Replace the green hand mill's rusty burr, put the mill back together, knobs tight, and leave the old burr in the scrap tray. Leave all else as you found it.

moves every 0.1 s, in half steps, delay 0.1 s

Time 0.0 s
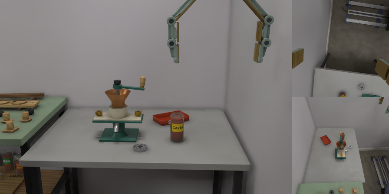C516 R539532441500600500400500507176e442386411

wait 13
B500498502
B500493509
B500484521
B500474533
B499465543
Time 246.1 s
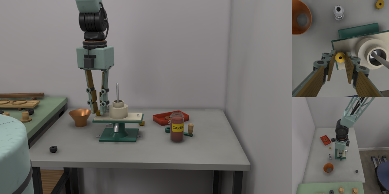C516 R451597560500600500591500459026e437411500

R500500500500570500500
R500500500500582500500
R500500500500582500500
R500500500500584500500
R500500500500584500500
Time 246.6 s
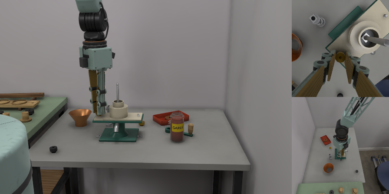C516 R451597560500600500543500410026e437411500

R500500500500582500500
R500500500500582500500
R500500500500582500500
R500500500500584500500
R500500500500584500500
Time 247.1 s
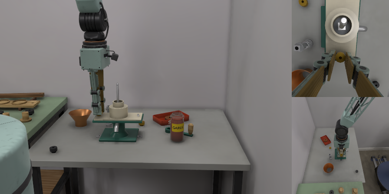C516 R451597560500600500468500405026e437411500

R500500500500584500500
R500500500502582499500
R500500500502582499500
R500500500500582500500
R500500500502584499500
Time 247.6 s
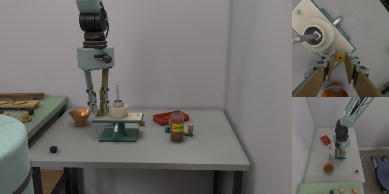C516 R451597560500600499410500456026e438411500

R500500500502584499500
R500500500500584500500
R500500500500582500500
R500500500500582500500
R500500500500584500500
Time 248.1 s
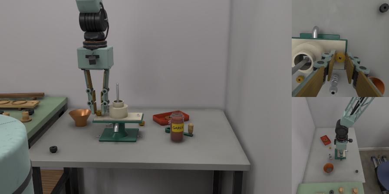C516 R451597560500600500408500539026e438411500

R500500500500584500500
R500500500500582500500
R500500500500582500500
R500500500500582500500
R500500500500584500500
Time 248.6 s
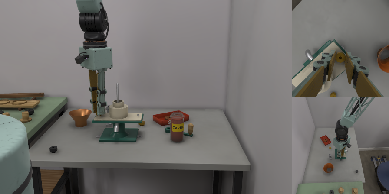C516 R451597560500600500455500589026e438411500

R500500500500584500500
R500500500500582500500
R500500500500582500500
R500500500500584500500
R500500500500584500500
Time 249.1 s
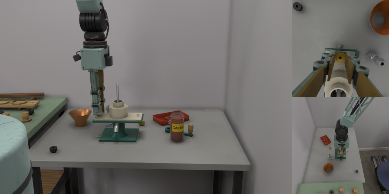C516 R451597560500600500531500595026e438411500

R500500500500582500500
R500500500500582500500
R500500500500584500500
R500500500500584500500
R500500500500582500500
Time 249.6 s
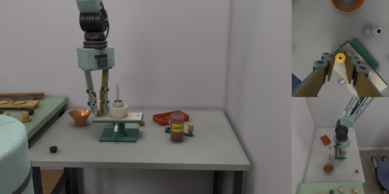C516 R451597560500600500589500545026e438411500

R500500500500582500500
R500500500500574500500
R500500500500542500500
hold
hold
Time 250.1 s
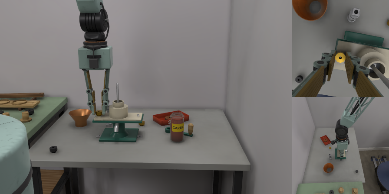C516 R451597560500600500600500497026e438411500

R500500500500500500510
hold
hold
hold
hold
R500500500500476500500
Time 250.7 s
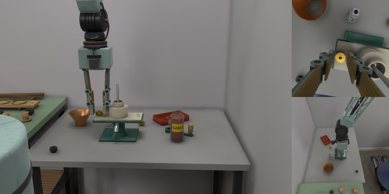C516 R451597560500600500600500497036e438411500

R500500500500442500500
R500500500500422500500
R500500500500416500500
R500500500500416500500
R500500500500418500500
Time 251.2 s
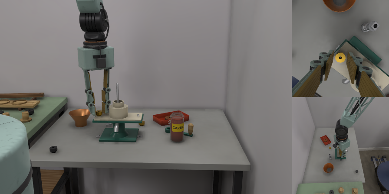C516 R451597560500600500580500560036e438411500

R500500500500418500500
R500500500500418500500
R500500500500418500500
R500500500500418500500
R500500500500418500500
